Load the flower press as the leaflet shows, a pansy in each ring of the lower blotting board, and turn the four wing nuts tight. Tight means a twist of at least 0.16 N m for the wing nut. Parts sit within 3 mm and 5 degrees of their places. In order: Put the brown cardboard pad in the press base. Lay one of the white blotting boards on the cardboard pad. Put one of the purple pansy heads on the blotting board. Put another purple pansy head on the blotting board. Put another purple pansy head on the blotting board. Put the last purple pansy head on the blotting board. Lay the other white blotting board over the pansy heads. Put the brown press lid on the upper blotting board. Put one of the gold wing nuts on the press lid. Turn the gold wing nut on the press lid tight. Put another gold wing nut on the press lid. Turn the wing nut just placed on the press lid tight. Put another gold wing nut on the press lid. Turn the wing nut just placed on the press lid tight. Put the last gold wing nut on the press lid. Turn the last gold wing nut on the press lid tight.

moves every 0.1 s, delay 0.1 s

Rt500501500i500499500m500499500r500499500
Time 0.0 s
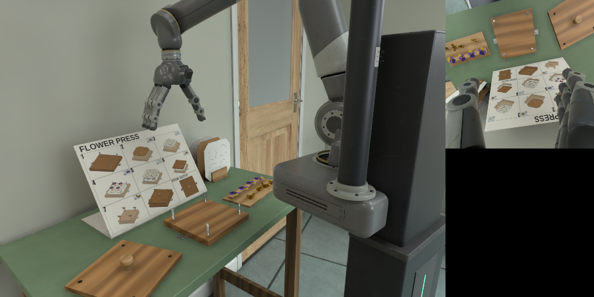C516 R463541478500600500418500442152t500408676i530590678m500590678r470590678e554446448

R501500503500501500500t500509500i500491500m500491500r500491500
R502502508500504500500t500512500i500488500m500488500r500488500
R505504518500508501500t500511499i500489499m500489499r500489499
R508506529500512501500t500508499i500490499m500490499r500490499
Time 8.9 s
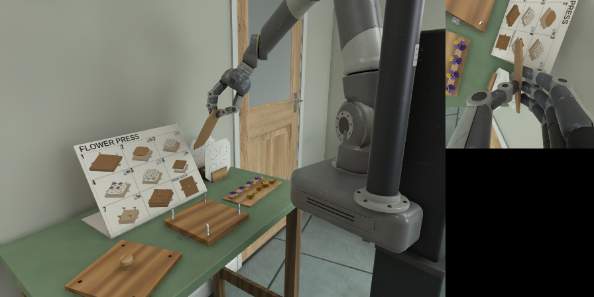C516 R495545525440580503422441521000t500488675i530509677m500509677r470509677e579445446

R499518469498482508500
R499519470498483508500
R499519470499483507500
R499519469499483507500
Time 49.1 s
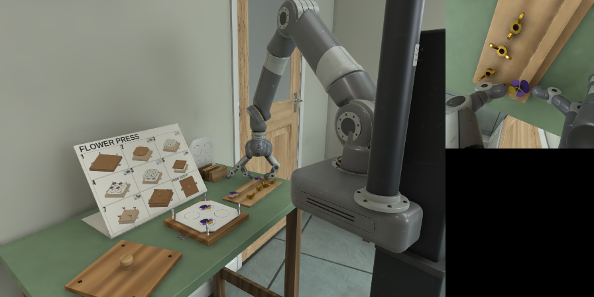C516 R536618540500600500402500521044t500465658i530624657m500532660r470622659e558471483

Rm500495500
Rt500504500m500495500
Rm500495500
Rt500499499i500499501m500498499
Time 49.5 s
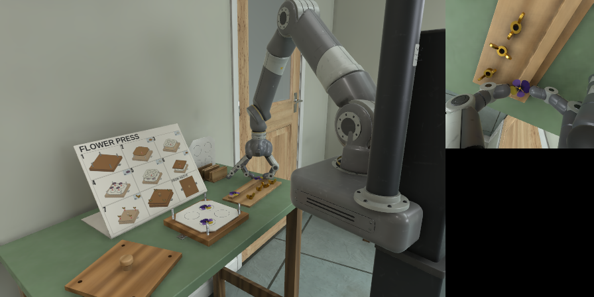C516 R536618540500600501402500521032t500471659i530624657m500527661r470621660e558470483

Ri500496504r500501499
Ri500494505r500499500
Rt500501499i500494505m500498499
Ri500497502m500498500
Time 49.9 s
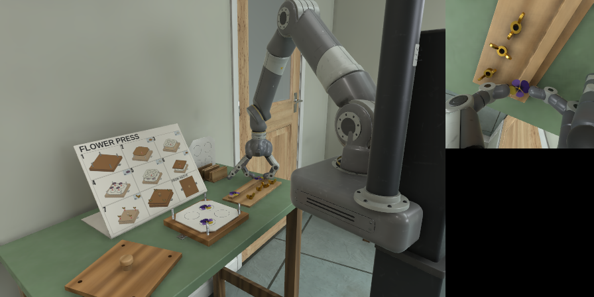C516 R536618540500600500402500521032t500470658i530619662m500526660r470617664e558470483

Ri500497502r500503498
R500497500
R500492500i500498502
R498486495500501500500
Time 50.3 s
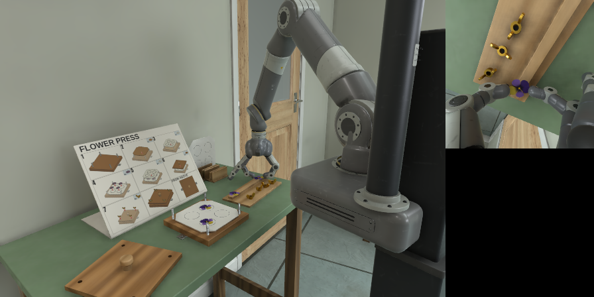C516 R536616540500600501402500521032t500470658i530617663m500526660r470618663e558470482

R493483486500504500500t500502500i500499501
R486484475500507500500
R480488464499511500500
R477492458499513500500
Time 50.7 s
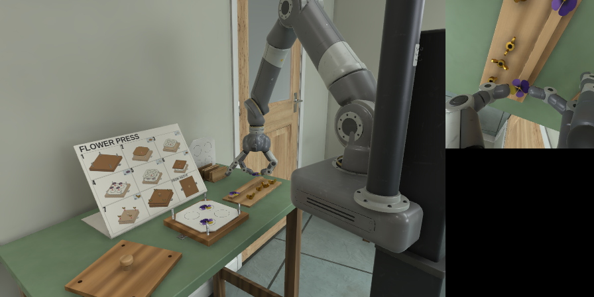C516 R531610529500600500405500531032t500471658i530615665m500526660r470618663e556463473

R477494455500513500500
R476494455500513500500
R476494455499514500500
R476495456499513500500
